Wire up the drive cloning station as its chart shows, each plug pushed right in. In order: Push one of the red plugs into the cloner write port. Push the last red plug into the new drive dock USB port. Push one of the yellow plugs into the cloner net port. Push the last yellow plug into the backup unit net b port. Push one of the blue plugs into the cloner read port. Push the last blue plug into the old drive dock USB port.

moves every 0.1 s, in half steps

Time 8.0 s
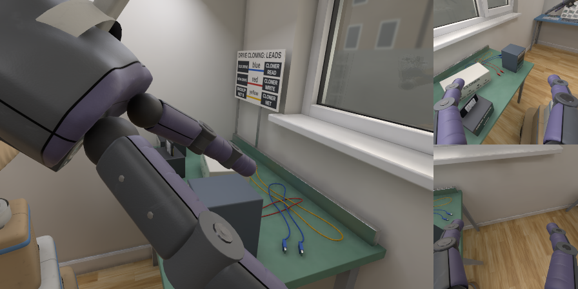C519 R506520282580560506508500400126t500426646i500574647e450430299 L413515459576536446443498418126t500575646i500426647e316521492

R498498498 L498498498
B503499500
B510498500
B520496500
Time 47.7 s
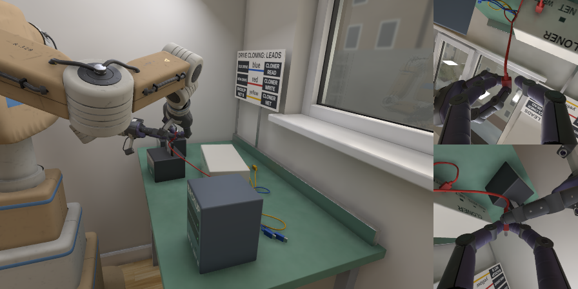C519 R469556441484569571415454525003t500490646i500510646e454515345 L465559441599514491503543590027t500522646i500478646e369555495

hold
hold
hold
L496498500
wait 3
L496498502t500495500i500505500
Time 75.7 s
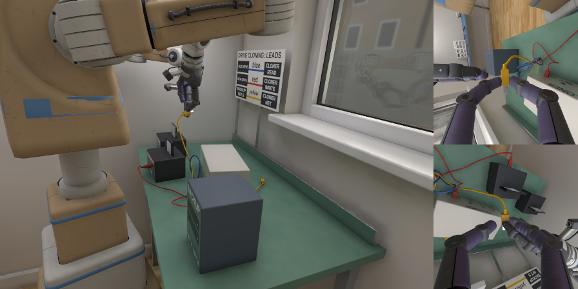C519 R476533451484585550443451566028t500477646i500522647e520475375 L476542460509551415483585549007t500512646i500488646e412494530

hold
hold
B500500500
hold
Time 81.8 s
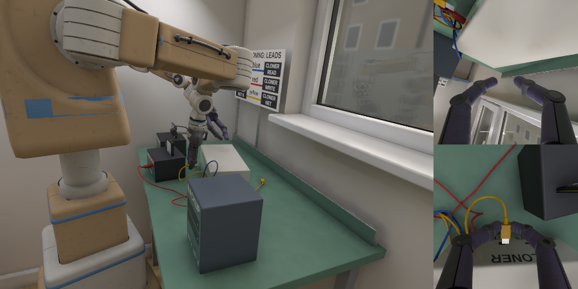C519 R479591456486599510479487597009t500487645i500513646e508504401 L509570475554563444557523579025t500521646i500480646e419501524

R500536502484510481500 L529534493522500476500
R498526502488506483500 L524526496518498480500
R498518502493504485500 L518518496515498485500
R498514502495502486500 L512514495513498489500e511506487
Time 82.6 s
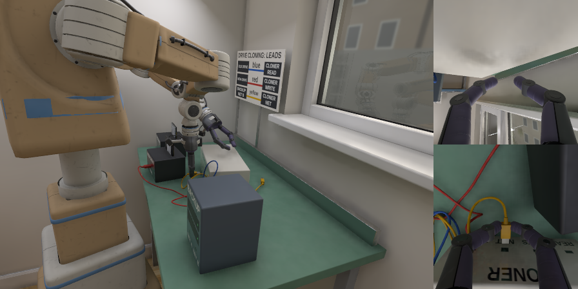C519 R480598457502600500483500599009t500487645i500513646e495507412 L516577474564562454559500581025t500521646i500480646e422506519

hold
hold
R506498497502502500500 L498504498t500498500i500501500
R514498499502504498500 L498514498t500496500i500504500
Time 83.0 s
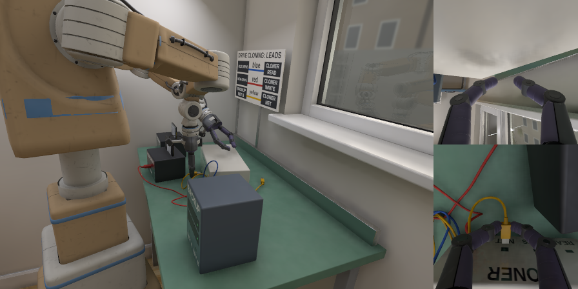C519 R480599457503600500484500599009t500487645i500513646e495507412 L516578474564562454559500581024t500520646i500480646e422506519

R516500500504506496500 L498518496500498500500
R514498501 L498518498t500496500i500504500
R512498499502502498500 L498518498t500496500i500504500
R512498499 L498516498t500496500i500504500
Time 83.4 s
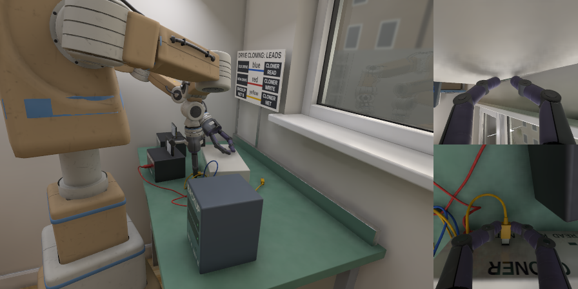C519 R484599458505600502487499599009t500487645i500513646e496507411 L516582474564562454558501582014t500515646i500485646e422510518

R512498499 L498516498t500496500i500504500
R508496499 L496518498502498500500t500496501i500504501
R506498497 Lt500497501i500504501
R504498498 Lt500496500
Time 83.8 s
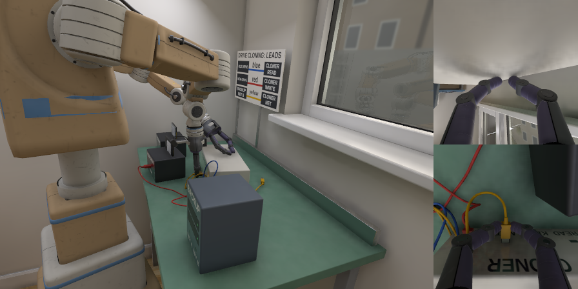C519 R485599458505600502487499599009t500487645i500513646e496507411 L516583475566560455557499582009t500512646i500487647e422511517

L496520496t500494500i500506500
Li500506499
Lt500494500i500506500
L494522497i500506499
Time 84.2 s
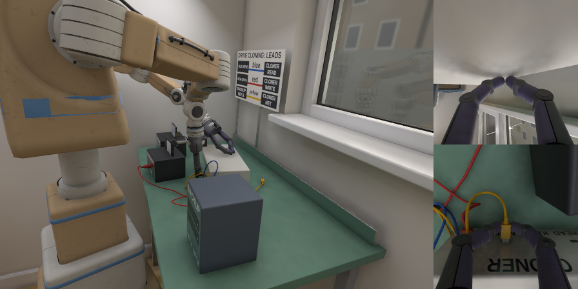C519 R485599458505600502487499599009t500487645i500513646e496507411 L516583475566560455557499582000t500507646i500491647e422511517

L491524493t500498499i500502499
L491526493t500488494i500516492
L491526493501502506500t500479489i500529483
Lt500473484i500536476
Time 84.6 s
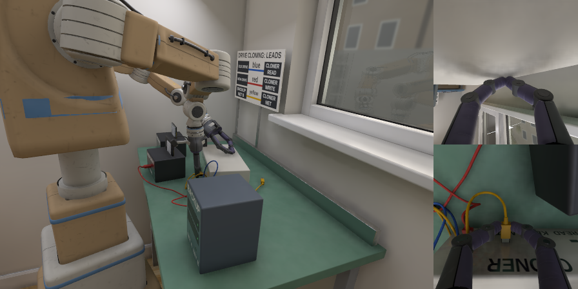C519 R485599458505600502487499599009t500487645i500513646e496507411 L517583475567559455557498582000t500506645i500495645e422512517

Li500534477
Lt500475485i500533477
hold
R504498498
R510498499 L489526491
R514496499 L489528491
R516496498
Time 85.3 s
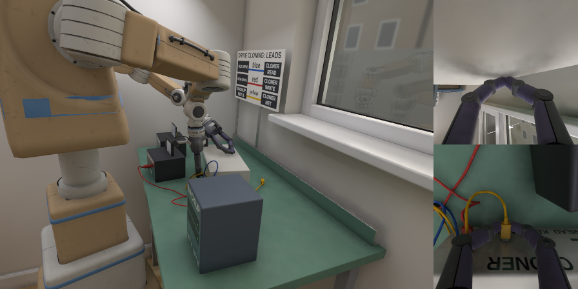C519 R486599458505600502487499599009t500487645i500513646e496507411 L517583476567559455557498582000t500505645i500495645e422512517

R516498498
R516498498
R516498498
R516498498 L487530489
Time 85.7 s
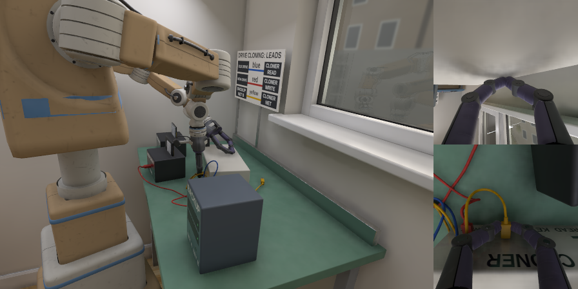C519 R487599458504600502486499599009t500487645i500513646e497507411 L517583476567559455557498582000t500505645i500495645e422512517

R514498499
hold
hold
R506498499t500513495i500480491 Lt500478487i500529480
R500496498t500501500i500499500 L489524491t500493495i500513492
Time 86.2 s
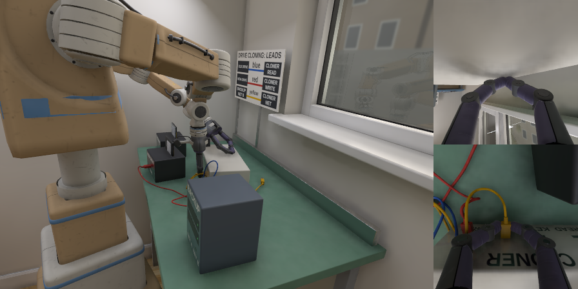C519 R487599458504600502486499599009t500487645i500513646e497507411 L517583476567559455557498582000t500505645i500495645e422512517

R500482498t500498500i500502500 L493502495t500510500i500492500
R498464498t500496500i500504500 L498476498t500516502i500484502
R496446498t500493499i500507499e510458499 L499456508497498508500t500516502
R492436497502500500500t500494500i500507500e512440501 L493446515493494509500i500489502
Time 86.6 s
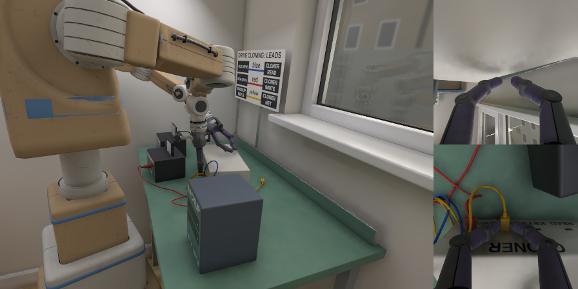C519 R488594459505600502487499599016t500483645i500516646e498502411 L517580476565561455557500582013t500516645i500487646e422508518

R491430495505500506500i500505500e521430488 L483458528486484517500t500503500
R494428497509498513500t500498501e532436475 L478470542478476526500t500499500
R500438502516492523500e546458457 L475482555473466535500
R507456509523488530500e552486439 L472492561472462539500
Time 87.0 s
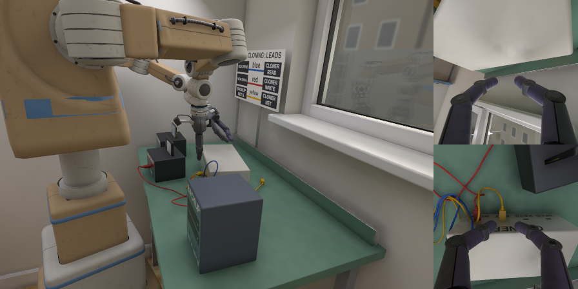C519 R486579459497600509485490598027t500478646i500521646e505489406 L513573485561566456540522589025t500521646i500480647e419503524

R511464513527484532500 L466498568468456541500
R511472513529482529500 L466504568470454541500
R511476513528482523500 L464508566472452539500
R511478513528482517500 L464506566472450539500
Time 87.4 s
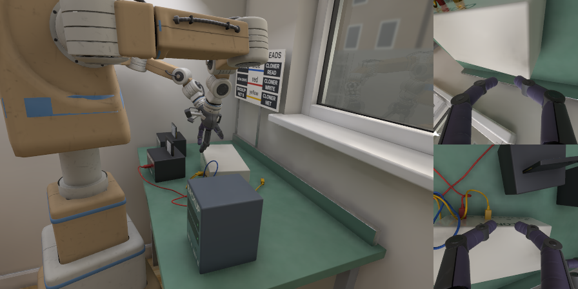C519 R488573463475593527477468592027t500478646i500522646e515490393 L506574500555574460499548588025t500521646i500480647e414501528

R509480513525480514500 L464506564474448539500
R509480511527480509500 L464506564475446537500
R511480511529482507500 L464506562479444534500
R511482509529484507500 L464506560481444534500
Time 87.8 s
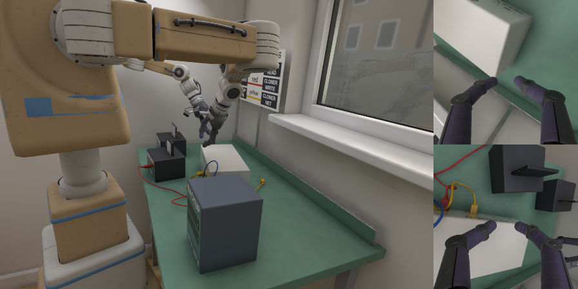C519 R490568466464584540468449580027t500478646i500522646e518493385 L498576514549580466453557568025t500521646i500480647e411501530

R509480509529484505500 L462506560481444534500
R509480507530484503500 L461504558483442532500
R509480507532482501500 L460504560487440529500
R509478507534482499500 L457502558491438529500
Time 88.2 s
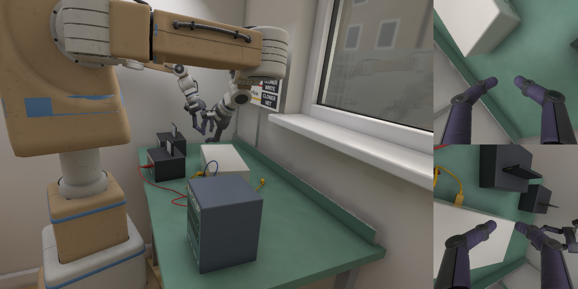C519 R492565468457575550462434565027t500478646i500522646e521497378 L491578526543586474422550537025t500521646i500480647e409501531

R509476505534484499500 L457502558493436527500
R509474505536484497500 L457502558494436525500e498488502
R510474503538484494500 L453500557494436523500
R510474503537484492500 L453498553496436520500
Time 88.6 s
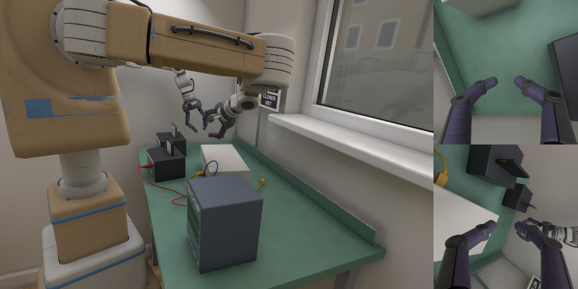C519 R495559471450560563452421538027t500478646i500522646e522500371 L481579541534593488406533487025t500521646i500480647e407499533

R510472503539486490500 L453496553498434518500
R508472501535488491500 L454496547498434516500
R508474499531490489500 L456494540497438512500
R508478497527492489500 L461492532497444510500
